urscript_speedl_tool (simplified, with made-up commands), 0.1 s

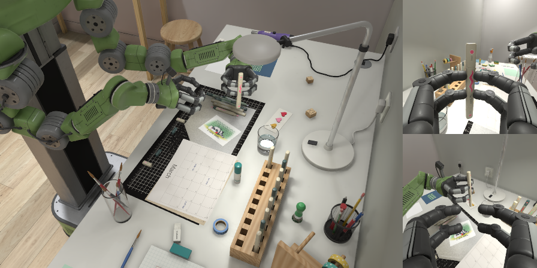R -30 702 818, 85 37 38, 39 4 -92, 26, tips 18 -21 131, 18 21 130, -18 21 130, -18 -21 131. L 98 738 866, -4 0 -100, -100 -2 4, 8, tips 18 12 130, 18 -12 129, -18 -12 130, -18 13 130. Base. Camera 973, -3 73 68, 100 4 0

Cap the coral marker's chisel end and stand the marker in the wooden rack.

right: speedl(in_tool([0.058, 0.039, -0.165, -0.53, -0.14, 0.14]), a=5)
right: rq_move(203)
right: set_thumb([0.000, 0.000, 0.000])
right: set_index([0.000, 0.000, 0.000])
right: set_middle([0.000, 0.000, 0.000])
right: set_ring([0.000, 0.000, 0.000])
left: speedl(in_tool([-0.029, -0.065, 0.285, 0.99, 0.01, -0.03]), a=5)
left: rq_move(255)
left: set_thumb([0.000, 0.000, 0.000])
left: set_index([0.000, 0.000, 0.000])
left: set_middle([0.000, 0.000, 0.000])
left: set_ring([0.000, 0.000, 0.000])
set_base([0.000, 0.000, 0.00])
